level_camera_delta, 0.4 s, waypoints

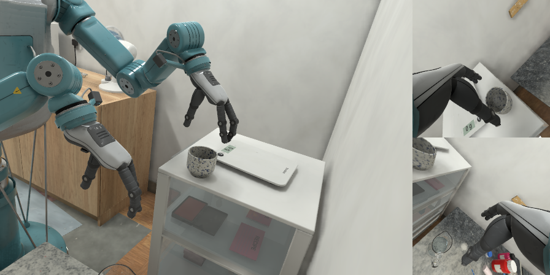R -127 324 429, 0 100 0, 90 0 -43, 96, tips 15 -12 123, 21 106 124, 4 106 125. L 40 246 624, 0 100 0, -84 0 54, 96, tips 15 10 124, 21 -103 125, 4 -103 125. Camera 1167, 6 39 92, 99 -16 0

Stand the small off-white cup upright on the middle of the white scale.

R500530500 L501501501500500500500t500500500i500499500m500500500
